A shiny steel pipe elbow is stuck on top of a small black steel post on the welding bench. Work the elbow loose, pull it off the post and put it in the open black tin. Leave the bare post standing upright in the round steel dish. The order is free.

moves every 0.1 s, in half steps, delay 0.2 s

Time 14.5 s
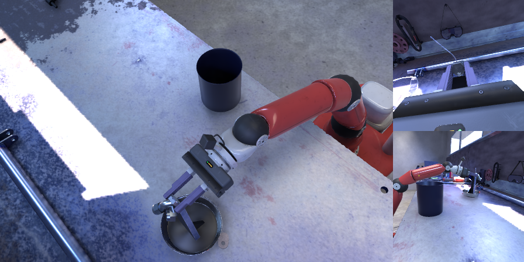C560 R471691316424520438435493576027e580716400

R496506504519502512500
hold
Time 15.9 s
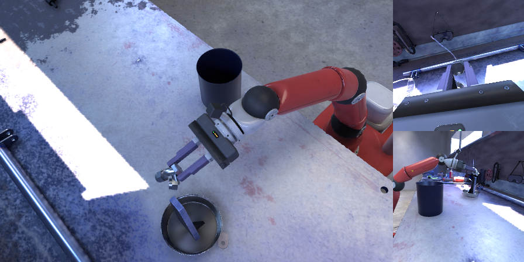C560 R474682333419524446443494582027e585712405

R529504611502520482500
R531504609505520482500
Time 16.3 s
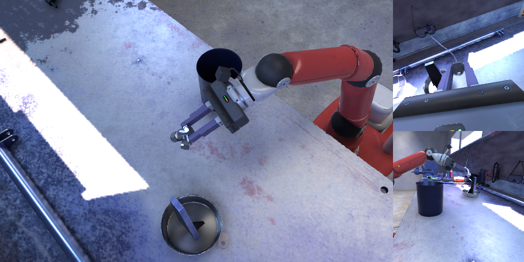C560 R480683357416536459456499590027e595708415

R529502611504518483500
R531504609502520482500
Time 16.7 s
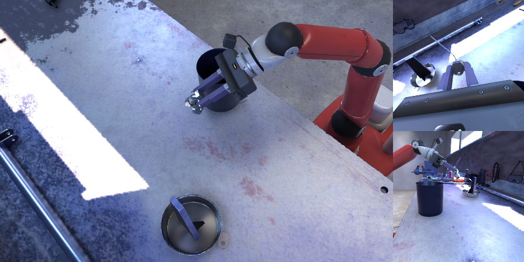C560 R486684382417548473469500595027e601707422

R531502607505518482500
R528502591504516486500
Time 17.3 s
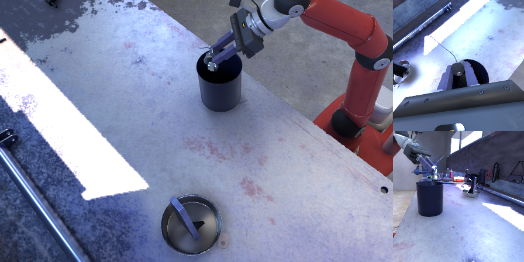C560 R495685413423563490488501599027e604706427

hold
R501498501
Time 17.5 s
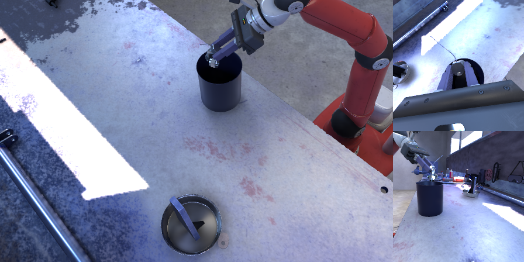C560 R496686414424564492490501599027e604707427

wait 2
R500500500501500499500
hold
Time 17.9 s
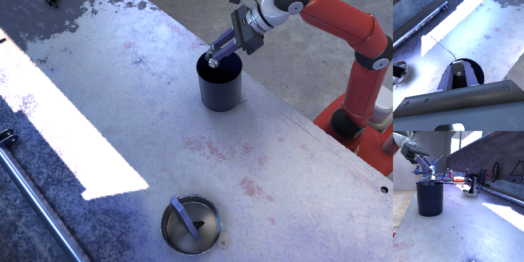C560 R496686414424564492490501599027e604707427

R500498500
hold
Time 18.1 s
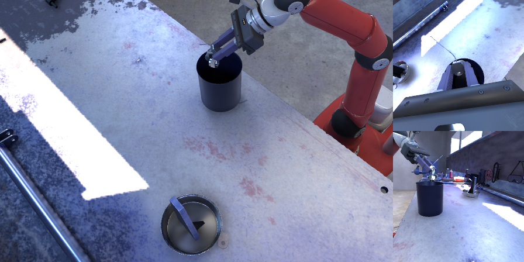C560 R496686414424564492490500599027e604707427

hold
R501512501
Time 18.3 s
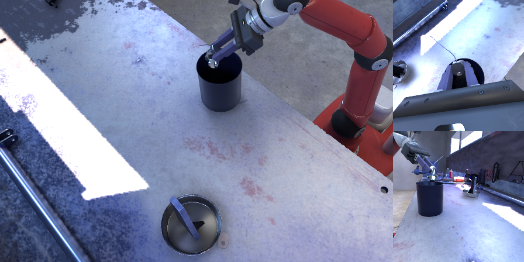C560 R495686414424565492490500599027e604707426

R501526501
R501534501
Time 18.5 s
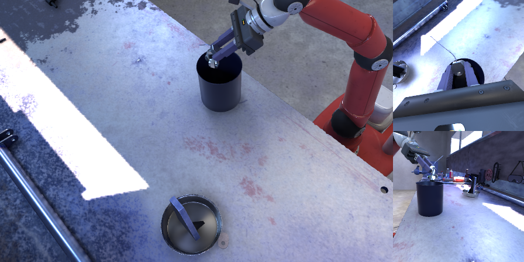C560 R495686414424565492490500599027e604707426

R501538501
R501540501
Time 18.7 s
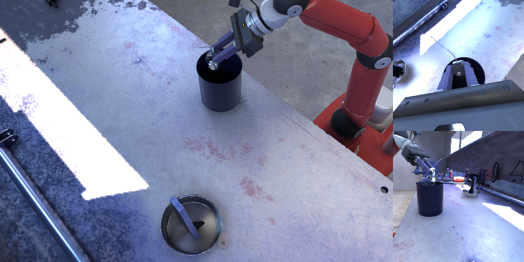C560 R495689414424565492490500599027e606706428

R503540503
R501542504
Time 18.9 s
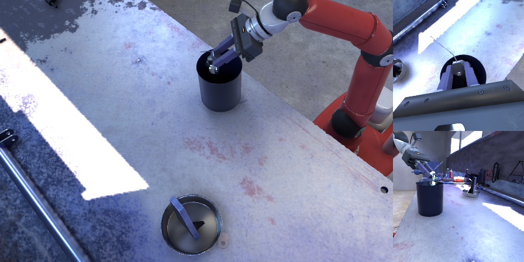C560 R495693414424565492490500599027e609706430

R501540501
R501536501
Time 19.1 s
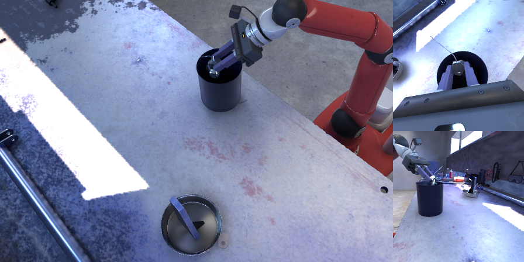C560 R496698414424564492490500599027e612707432

R500530503
R500516503
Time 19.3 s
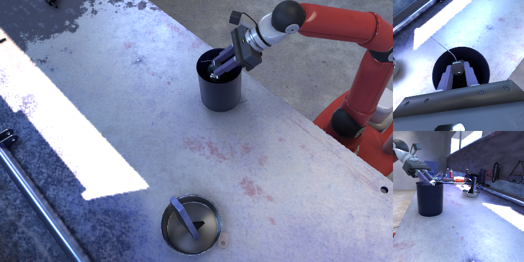C560 R496702414424564492490500599027e615707433

hold
hold
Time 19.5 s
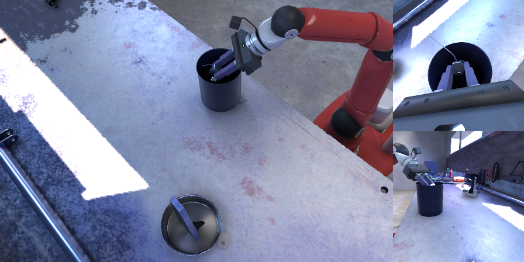C560 R495706415424564492490500599027e616707434

R500498500500500500517
hold
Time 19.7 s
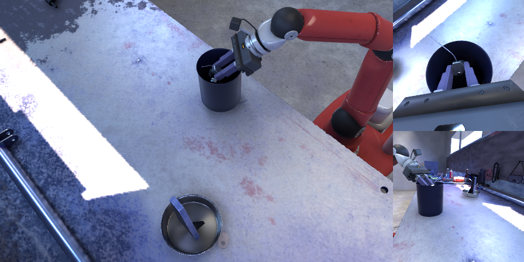C560 R496707415424565492490500599027e617707435

R500500500
hold
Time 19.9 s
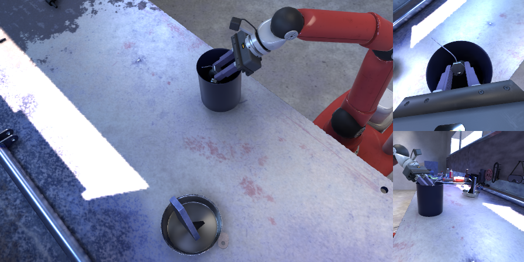C560 R496706415424565492490500599037e617707435

R501498501
R507490502500500503500
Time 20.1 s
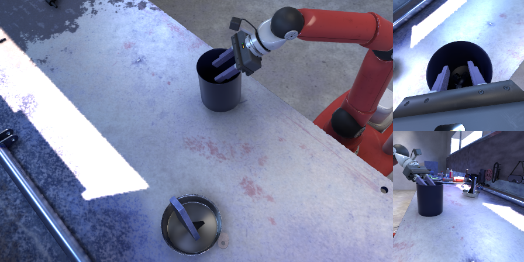C560 R496706415424565492490500599044e617707434

R515478502500500508500
R524464503499500511500
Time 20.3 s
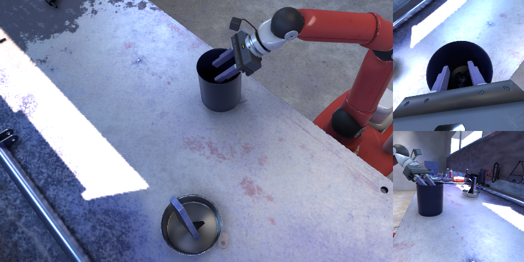C560 R496706415424565492490500599044e617707435

R532456503498500513509
R542452505498500518500
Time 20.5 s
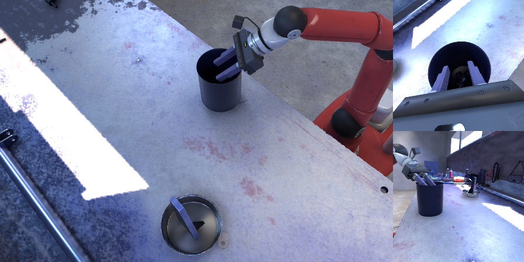C560 R497704415422562492490500599044e619707436

R554446506499500523521
R562442506499500525500
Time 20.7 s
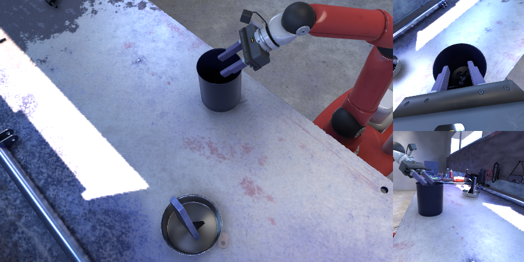C560 R501699415419558492490500599048e622708437

R565446506497500527510
R555454504497500524500
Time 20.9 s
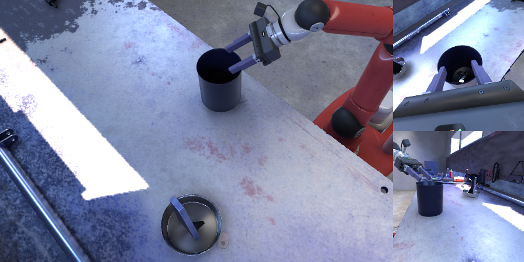C560 R506693416414551491490500599067e628709440

R538466504499500517500
R518482502500500508500
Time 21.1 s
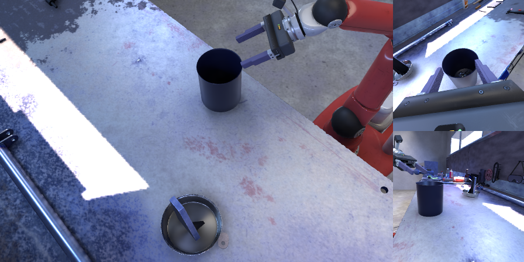C560 R514687416410542491490500599077e635711444

hold
hold
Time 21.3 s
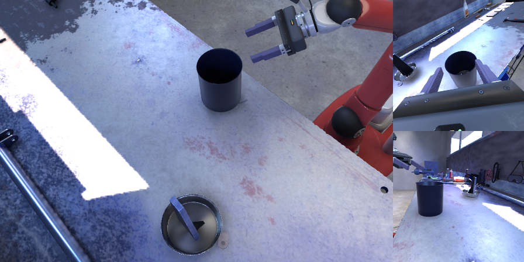C560 R519683417407535491490500599077e640713445

hold
hold
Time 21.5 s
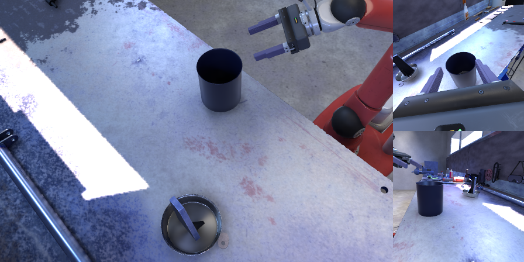C560 R520682417406534491490500599077e641713445

hold
R496502498
R494502500
hold
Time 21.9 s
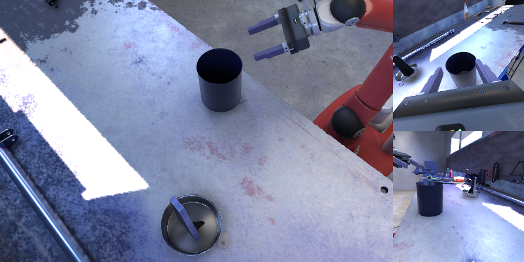C560 R519683417407534491490500599077e641713445

hold
hold
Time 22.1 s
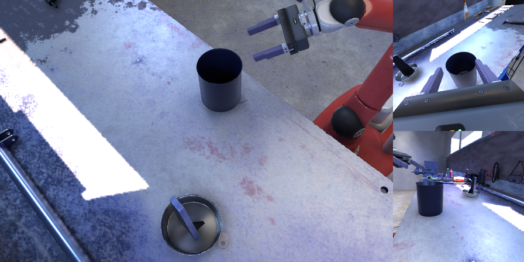C560 R519683417407534491490500599077e641713445

hold
hold
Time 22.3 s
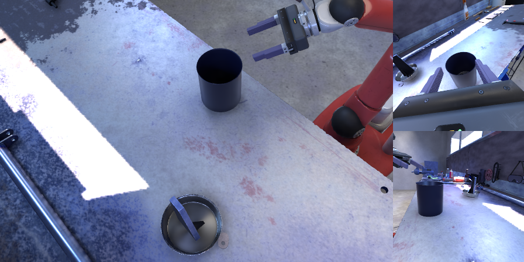C560 R519683417407534491490500599077e641713445

hold
hold
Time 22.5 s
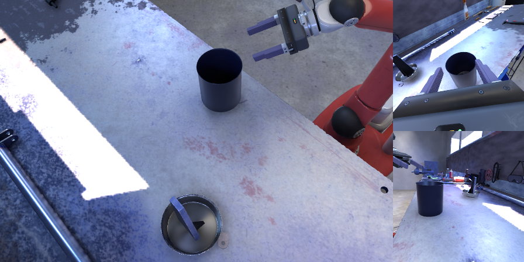C560 R519683417407534491490500599077e641713445

hold
hold
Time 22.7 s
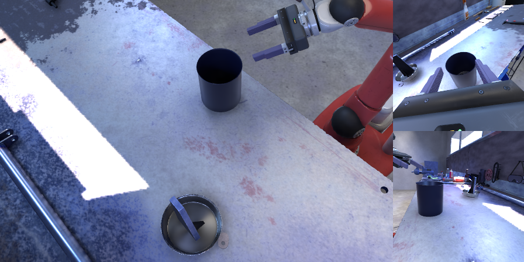C560 R519683417407534491490500599077e641713445

hold
hold
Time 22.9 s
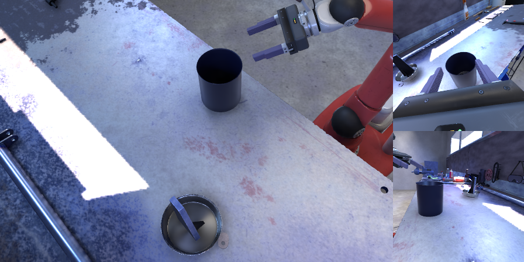C560 R519683417407534491490500599077e641713445

done
